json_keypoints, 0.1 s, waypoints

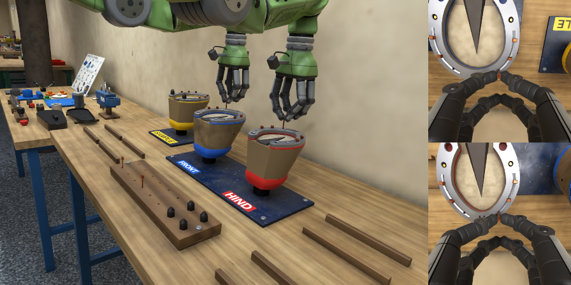R 636 -78 180, 0 0 -100, 0 100 0, 1, tips 18 -9 146, 18 8 146, -18 6 146, -18 -5 146. L 636 142 179, 0 0 -100, 0 100 0, 1, tips 18 7 147, 18 -10 146, -18 -4 146, -18 7 146. Base. Camera 58 -527 346, 58 74 -33, 80 -60 6
{"right": {"points": [635.5, -78.7, 300.0, 635.5, -89.1, 180.0, 635.6, -67.8, 180.0], "thumb": [17.7, -9.2, 145.6], "index": [18.4, 8.1, 146.3], "middle": [-18.4, 6.1, 145.6], "ring": [-18.4, -4.9, 145.8]}, "left": {"points": [636.0, 141.7, 299.3, 636.0, 152.1, 179.3, 636.1, 131.1, 179.3], "thumb": [18.4, 7.0, 146.7], "index": [18.4, -10.1, 146.3], "middle": [-18.4, -3.6, 145.8], "ring": [-18.4, 7.4, 145.6]}, "base": [0.0, 0.0, 0.000]}

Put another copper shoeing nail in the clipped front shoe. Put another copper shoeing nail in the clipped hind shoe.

{"right": {"points": [635.5, -78.6, 288.0, 635.6, -88.5, 168.0, 635.5, -68.5, 168.0], "thumb": [17.8, -10.2, 145.6], "index": [18.4, 9.1, 146.3], "middle": [-18.4, 7.1, 145.6], "ring": [-18.4, -5.9, 145.8]}, "left": {"points": [637.0, 140.2, 287.3, 637.7, 150.4, 167.3, 637.6, 130.4, 167.3], "thumb": [18.4, 8.0, 146.7], "index": [18.4, -11.1, 146.3], "middle": [-18.4, -4.6, 145.8], "ring": [-18.4, 8.4, 145.6]}, "base": [-0.7, -0.3, 0.000]}
